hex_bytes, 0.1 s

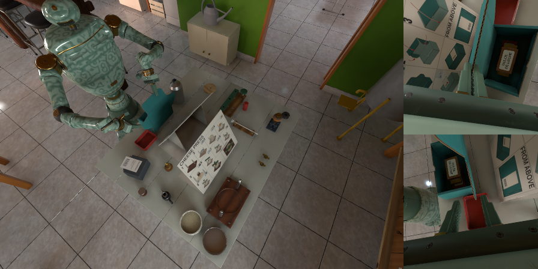R -435 939 617, 36 79 50, 82 -1 -57, 36. L -327 897 820, 20 81 -55, -72 51 48, 2. Base. Camera 1156, -3 87 50, 100 4 0

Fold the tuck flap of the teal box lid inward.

800800800800800800AB27FF8338038D5804849FFF800800800
